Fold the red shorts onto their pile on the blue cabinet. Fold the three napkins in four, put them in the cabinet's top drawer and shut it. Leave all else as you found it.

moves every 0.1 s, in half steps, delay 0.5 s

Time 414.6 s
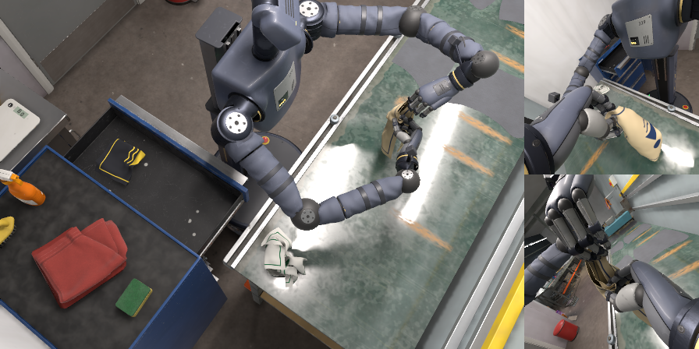C568 R598821429454525585588500547000t517545621i522559625m504559624r487554622l472557609e524820352 L609802433483598511589511544000t516454621i522442625m504444624r488447622l473445609e612789500

R502498488495510496500 L503502497500478500500
R501498485493510495500 L506502496500476500500
R502498484494510494500 L506502494500472500500e501500526
R504498482494512494500 L507502492498470499500
R507498481493512495500 L509502493498472499500
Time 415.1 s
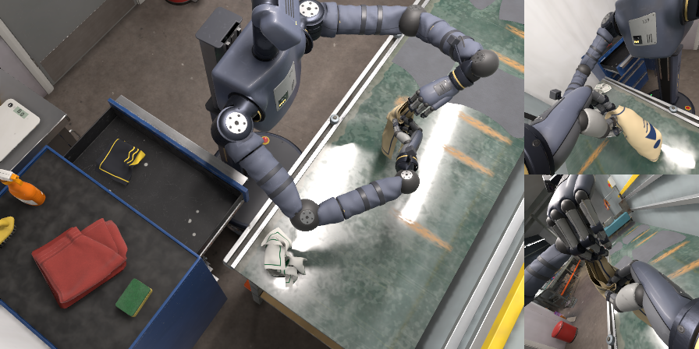C568 R598821428456525586589500545000t517545621i522559625m504559624r487554622l472557609e523820351 L609802432482598510587511548000t516454621i522442625m504444624r488447622l473445609e612790501

R507500481493512495500 L508504494500472500500
R507498481493512495500 L511502493500470500500m500503499
R507498481493512495500 L510502491500470500500
R507496481493512495500 L510502491500472500500
R509496482493512495500 L510502491498472499500
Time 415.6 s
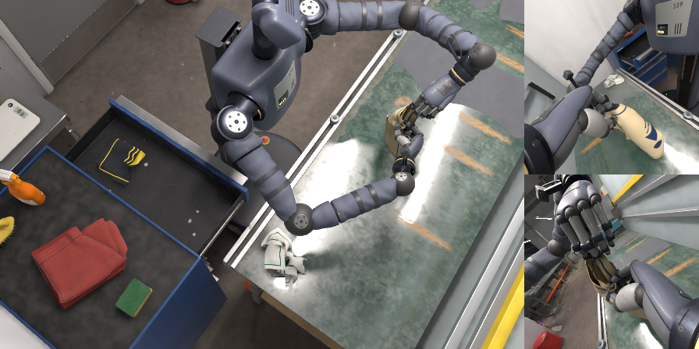C568 R600821424467532589593498536000t517545621i522559625m504559624r487554622l472557609e519818347 L611803431481598505572511568000t516454621i522442625m504444624r488447622l473445609e612790507

R511498481493512495500e494494492 L512504491498470499500e498494525
R511498481493512495500e492488487 L514504490499470502500
R510496482492514497500 L512502489499472502500
R511496481491514497500 L515502488497472501500
R513496481491514497500 L515502488497472501500
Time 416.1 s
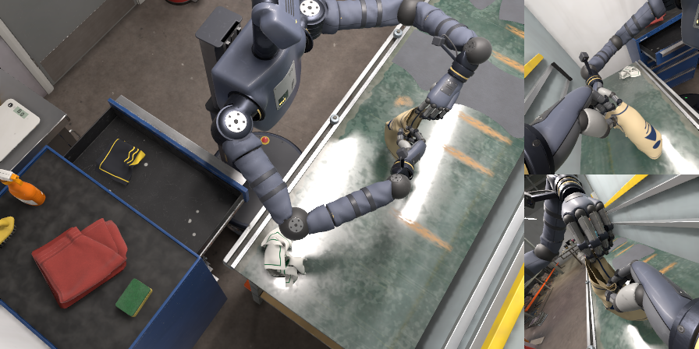C568 R602820419478539589597496525000t517545621i522559625m504559624r487554622l472557609e515816343 L613804428480598500551510585000t516454621i522442625m504444624r488447622l473445609e612791513

R516498480491514497500 L515504488499472502500
R516498480491512497500 L517504487499470502500e495490513
R516498480491512497500 L518504485498470499500
R516496478492514497500 L519502483498472499500
R516494478492514497500 L519502483497472501500
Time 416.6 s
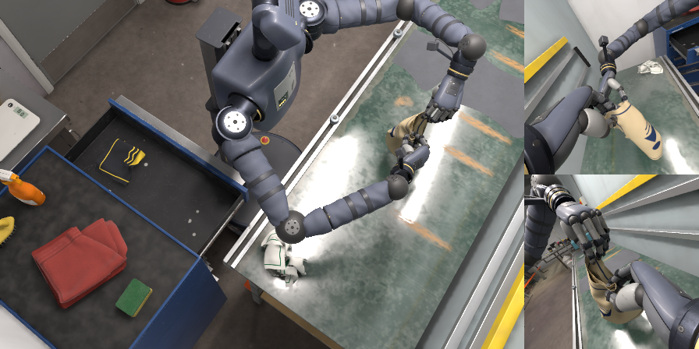C568 R606820413491547588599494514000t517545621i522559625m504559624r487554622l472557609e513812340 L617804425479598493526512596000t516454621i522442625m504444624r488447622l473445609e611791518

R518496479491514497500 L519504483499470502500
R518498479491514497500 L520504486499470502500
R518496479491514497500e498472495 L520504486497472501500
R517496476491512497500e498470495 L521504484498472499500
R517494476491512497500 L519502483498472499500
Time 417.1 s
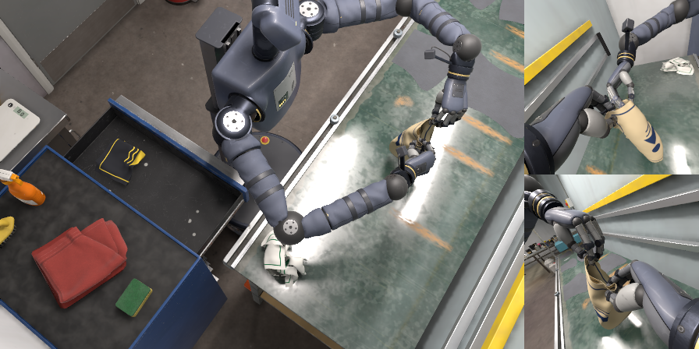C568 R611820407503554584600492502000t517545621i522559625m504559624r487554622l472557609e511807338 L622805421481597487499513599000t515454621i522442625m504444624r488447622l473445609e610790521

R517496476491516497500 L519504483497470501500
R517494476490518499500 L519504483496470501500
R516492474490518499500 L517504483496472499500
R516490474488516498500 L517504483496472499500
R516490472488516498500 L519504483496472501500
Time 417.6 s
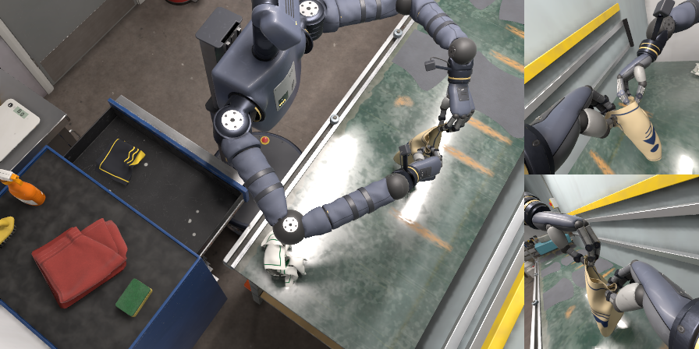C568 R616819401515561578599489490000t517545621i522559625m504559624r487554622l472557609e511800336 L628807416484597481472514595000t515454621i522442625m504444624r488447622l473445609e610789521

R516488472488518498500 L519506483496472501500
R516490472490518499500 L519506481496472499500
R518490472489518500500 L520506479494470498500
R521490469487518500500e510474508 L524506479494470500500e503492480
R526488469488516498500e512480508 L527506478496472501500
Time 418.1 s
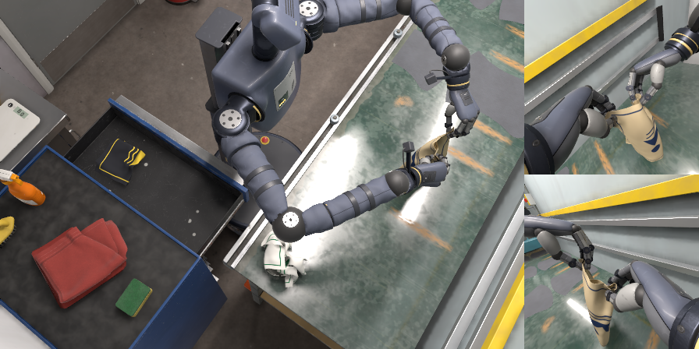C568 R622817394527567569596485476000t517545621i522559625m504559624r487554622l472557609e510792336 L633808411490596474448517583000t515454621i522442625m504444624r488447622l473445609e610788520

R530492470488516498500e517484512 L530506476496474499500
R532494469489514500500 L532508475497476497500
R535496468489512500500 L537508475497480497500
R536494470492510499500 L537506475499484497500
R530496476494508500500 L531508479499488497500
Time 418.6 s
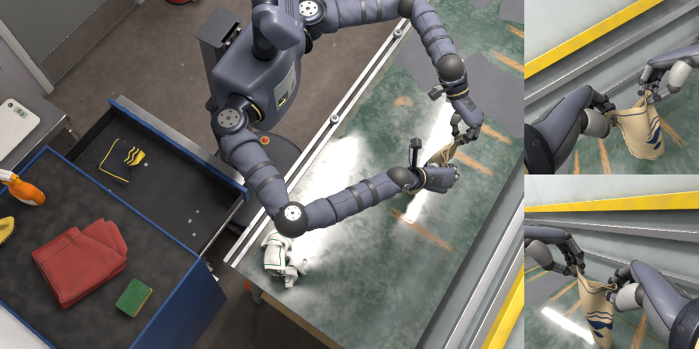C568 R627815385538574556591481463000t516545621i522559625m504559624r487554622l472557609e512784337 L640809405497595468427520565000t515454621i522442625m504444624r488447622l473445609e611787516

R521498482494506500500 L522504486499490497500
R512498491 L509502493
hold
hold
hold
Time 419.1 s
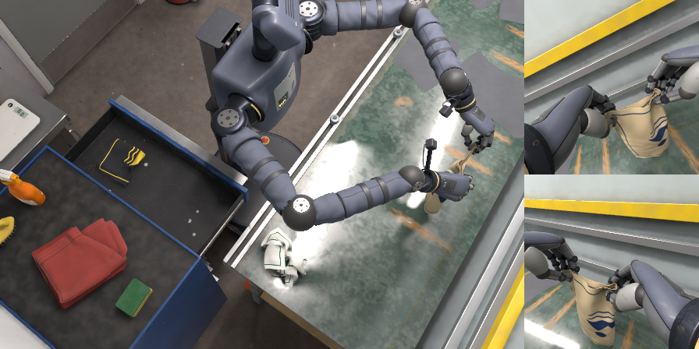C568 R637813376544578544586477455000t516545621i522559625m504559624r487554622l472557609e517781340 L649811399505594466417523550000t515454621i522442625m504444624r488447622l473445609e612787507

hold
hold
hold
hold
hold
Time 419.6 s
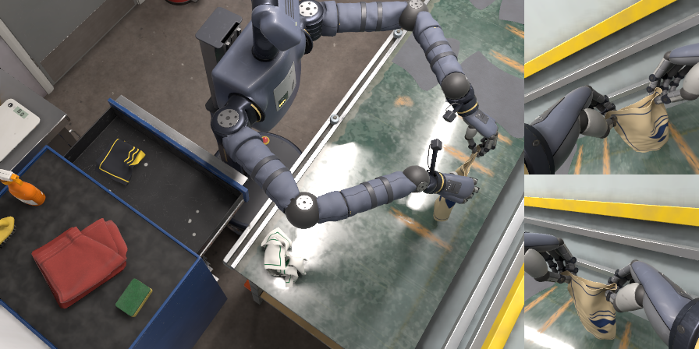C568 R639813375545579542585476453000t516545621i522559625m504559624r487554622l472557609e519781342 L651812397507594466415524547000t515454621i522442625m504444624r488447622l473445609e612787504

hold
hold
hold
hold
hold
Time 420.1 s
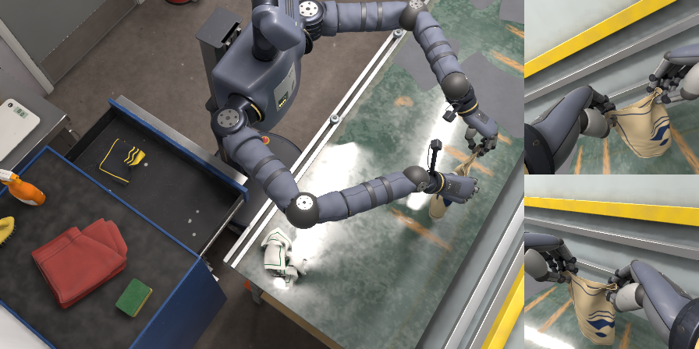C568 R639813375545579542585476453000t516545621i522559625m504559624r487554622l472557609e519781342 L651812397507594466415524547000t515454621i522442625m504444624r488447622l473445609e612787504

hold
hold
hold
hold
hold
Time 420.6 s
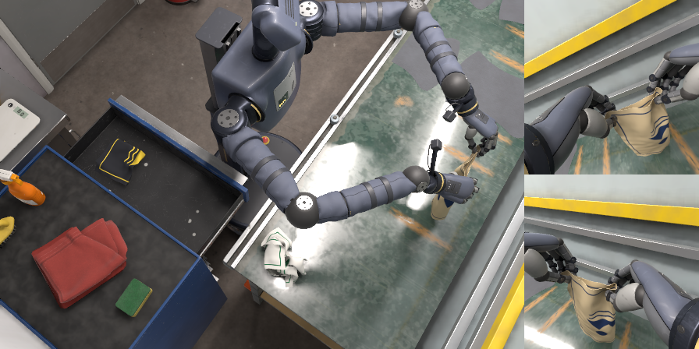C568 R639813375545579542585476453000t516545621i522559625m504559624r487554622l472557609e519781342 L651812397507594466415524547000t515454621i522442625m504444624r488447622l473445609e612787504

hold
hold
hold
hold
hold
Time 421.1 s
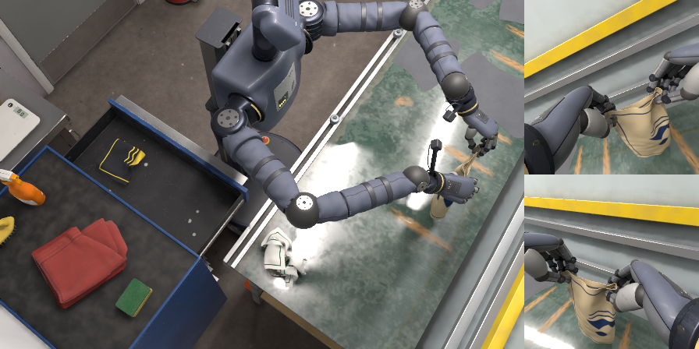C568 R639813375545579542585476453000t516545621i522559625m504559624r487554622l472557609e519781342 L651812397507594466415524547000t515454621i522442625m504444624r488447622l473445609e612787504

hold
hold
hold
hold
R498508499 L501510503
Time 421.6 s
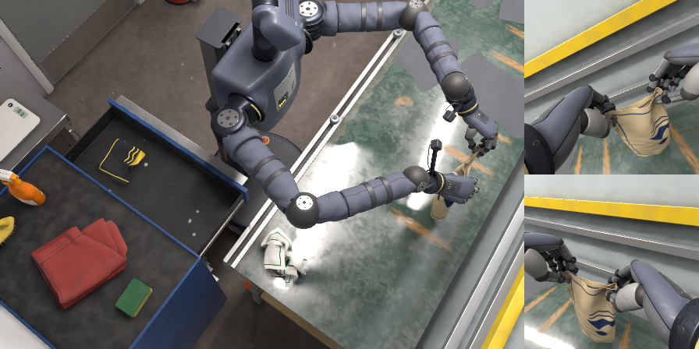C568 R639813375545579542585476453000t516545621i522559625m504559624r487554622l472557609e519781342 L651812397507594466415524547000t515454621i522442625m504444624r488447622l473445609e612787504

R496516499 L501520503
R496524499 L501530504e500510511
R494530498 L495538507e500508511
R486536504 L488542511e500516517
R478538509501500498500 L480542514499498497500
R469534517499500497500 L471536517
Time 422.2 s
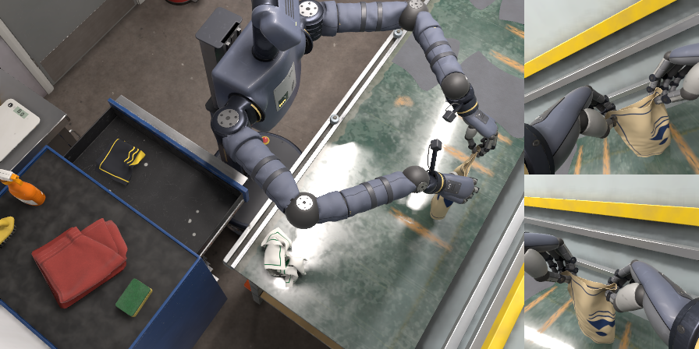C568 R639813375545579542585476453000t516545621i522559625m504559624r487554622l472557609e519781342 L651812397507594466415524547000t515454621i522442625m504444624r488447622l473445609e612788504

R461538520499500497500 L463536521499500497500
R461536520 L462536523
R464536519499500497500e477528486 L465536522499500497500e497512516
R466538518 L467536520e496514522
R466538518499500497500 L467536520499500497500
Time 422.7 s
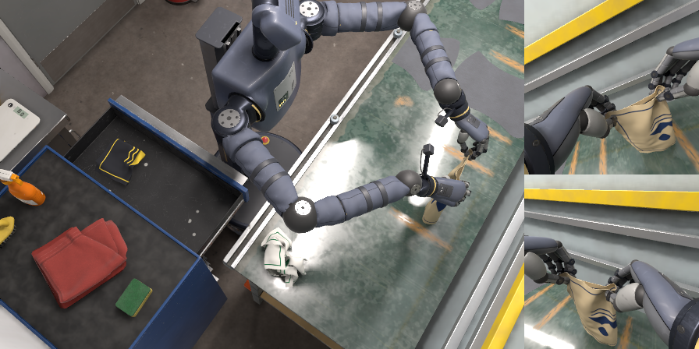C568 R636822375545579542585476453000t516545621i522559625m504558624r487554622l472557609e517786340 L649823399508594465415525547000t515454621i522443625m504444624r488447622l473445609e612792508

R464538517 L465538520
R464532517499500497500 L466536518499500497500
R464536519 L465538520
R466536518499500497500 L467536520
R466536518e482532498 L467536520499500497500
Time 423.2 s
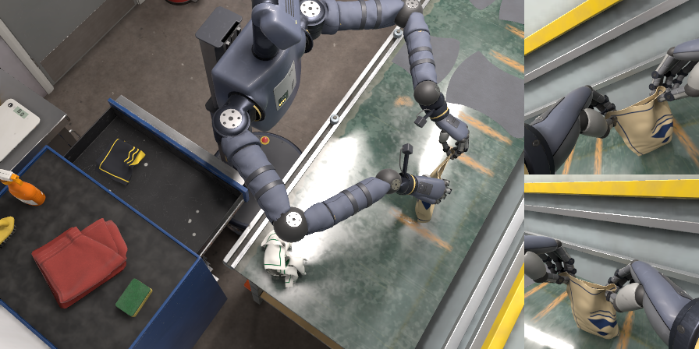C568 R627831380547578541584473454000t516545621i522559625m504558624r487554622l472557609e511795336 L640831404510593465416527546000t515454621i522443625m504444624r488447622l473445609e611797515

R466536518499500497500e480528497 L465538520
R464538519 L465538520499500497500
R464538519499500497500 L467536520499500497500
R466536518 L467536520499500497500
R466536518499500497500 L466536518499500497500
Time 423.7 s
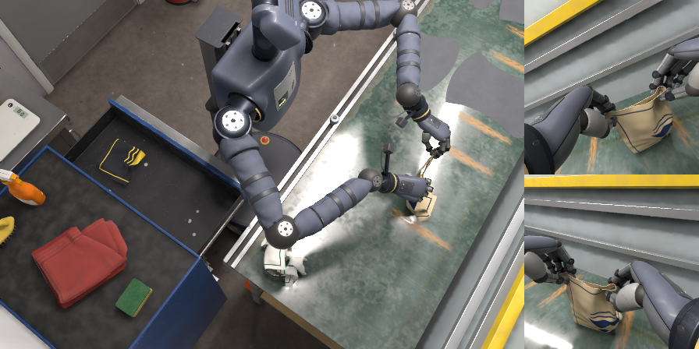C568 R617842386549578539584471454000t517545621i522559625m504558624r487554622l472557609e505805334 L630842410512592464416529546000t515454621i522443625m504444624r488447622l473445609e610803520

R464536517499498496500 L466538518499500497500e493516513
R464538517499500496500 L467538520499500497500e492518512
R466536518499500497500 L465536520499500497500e489524513
R466536518499500497500 L465538520499500497500e489526513
R466536518497500497500 L467538520499500497500
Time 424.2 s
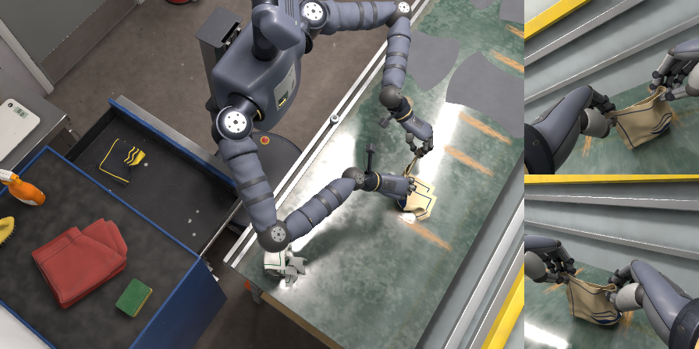C568 R608852391551577538583468454000t517545621i522559625m504558624r487554622l472557609e499815334 L621852415515591462417532546000t515454621i522443625m504444624r488447622l473445609e607810524

R466538518 L465538520499500497500
R466536518499500497500e476526507 L466536518499500497500
R464536519499500496500e476526508 L467538520499500497500
R464536519 L467538520499500497500
R466538518499500497500 L467538520497500497500
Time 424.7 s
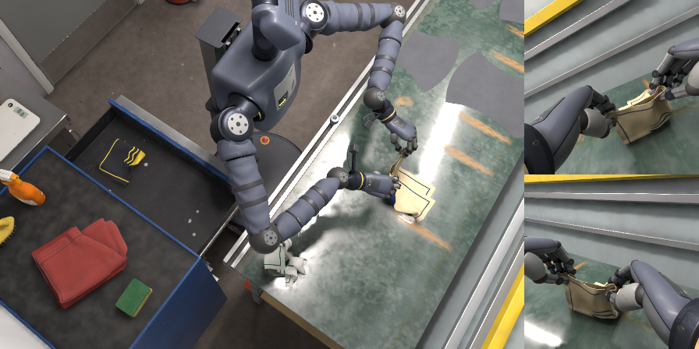C568 R599861395553576538582465455000t517545621i522559625m504558624r487554622l472557609e493824336 L613861419517591461418535545000t515454621i522443625m504444624r488447622l473445609e605816528

R467538516 L466538518
R464538517499500497500 L465538520499500497500
R464536517499500497500 L465534520499500496500e486522504
R464534519499500497500 L465532520e488520504
R466530518499500497500 L466530518499500497500e485520505
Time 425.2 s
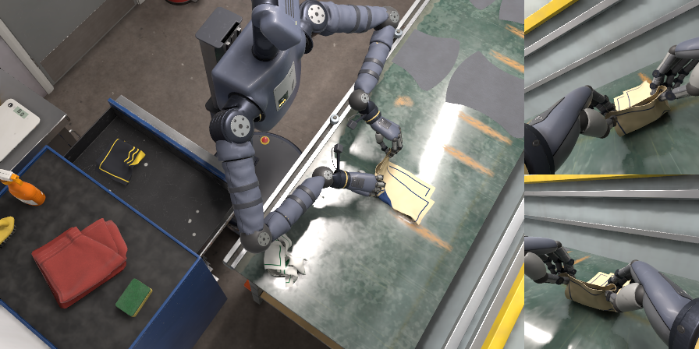C568 R589872401555575537581462455000t517545621i522559625m504558624r487554622l472557609e486833338 L603873425519589460419538545000t515454621i522443625m504444624r488447622l473445609e601824530

R469526517499500497500 L468526518e485520505
R474518512 L476520515498500499500e490514505
R480512508 L483514511
R490506503 L492506506
R497502501 L497502501
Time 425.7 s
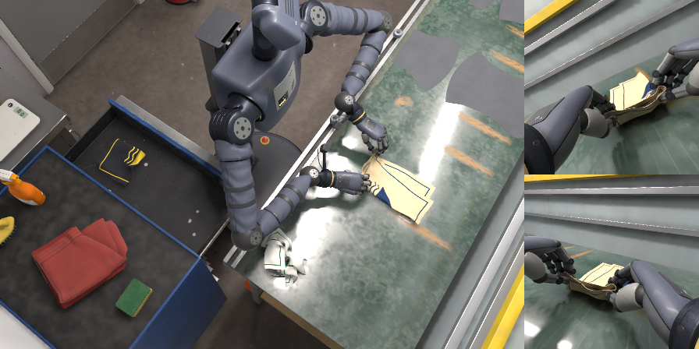C568 R581881405557574535580460456000t517545621i522559625m504558624r487554622l472557609e479840342 L594881430522588458420541544000t515454621i522443625m504444624r488447622l473445609e597830532

hold
hold
hold
R505488498 L505488498
R511476493501500503500 L513476494502500501500
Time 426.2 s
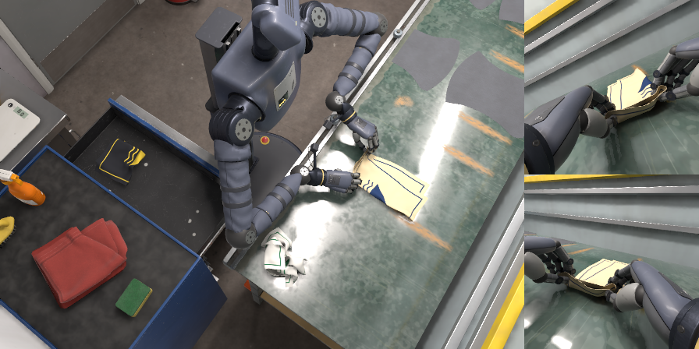C568 R574887409558574535579458456000t517545621i522559625m504558624r487554622l472557609e475844344 L587887433523588457421542544000t515454621i522443625m504444624r488447622l473445609e594834534

R519464490502500505500e521474482 L519462490503500503500
R524454487502500505500e526466480 L524454487504500506500
R526444486502500505500e529462478 L528444487504500508500
R528438487504500508500 L529436485504500508500
R531434485504498508500 L529434485504500508500
R531432485504498508500 L529434485504500508500
